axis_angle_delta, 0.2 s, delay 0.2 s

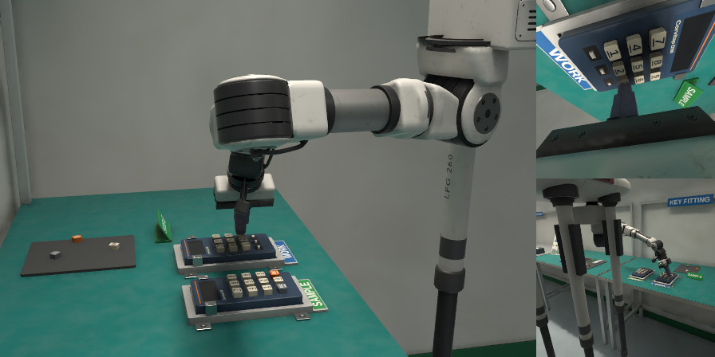R 482 -351 53, -5 -43 -90, 99 -13 1, 0. Base. Camera 844 862 508, -32 -91 -27, -94 33 0

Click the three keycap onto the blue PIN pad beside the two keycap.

position: 0.1 0.0 0.5; rotation: 0.88 0.45 0.16 0.8
base: 0.0 0.0 0.0
